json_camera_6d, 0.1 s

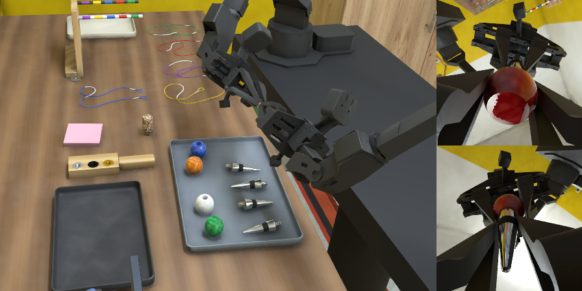R 76 -81 989, 46 53 -71, 63 37 68, 17. L 93 -64 966, -34 -56 76, -67 -41 -61, 30. Camera 694, 6 -81 -58
{"right": {"position": [0.076, -0.081, 0.989], "rotation": [-0.628, 0.761, 0.165, 0.631, 0.373, 0.681], "gripper": 0.017}, "left": {"position": [0.093, -0.064, 0.966], "rotation": [-0.655, 0.719, 0.235, -0.674, -0.414, -0.612], "gripper": 0.030}}

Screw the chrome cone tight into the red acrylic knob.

{"right": {"position": [0.076, -0.082, 0.989], "rotation": [-0.544, 0.802, 0.248, 0.705, 0.276, 0.653], "gripper": 0.013}, "left": {"position": [0.093, -0.064, 0.967], "rotation": [-0.735, 0.660, 0.154, -0.586, -0.504, -0.634], "gripper": 0.026}}
